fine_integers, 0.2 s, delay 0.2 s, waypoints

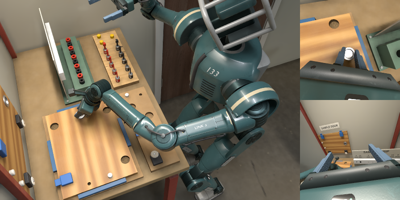R 417 -305 385, 98 21 -7, 21 -98 5, 110. L 599 -138 42, 49 -28 -82, -49 -87 0, 28. Base. Camera 576 644 1079, -21 -56 -80, -93 36 0
41663,-30543,38541,-22015,-2865,-20635,11000,59889,-13807,4248,27676,-7301,8618,2772,0,0,0

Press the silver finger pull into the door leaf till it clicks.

41667,-30540,38532,-22016,-2864,-20633,11000,59854,-13536,2180,27691,-7346,8638,2772,-25,32,1
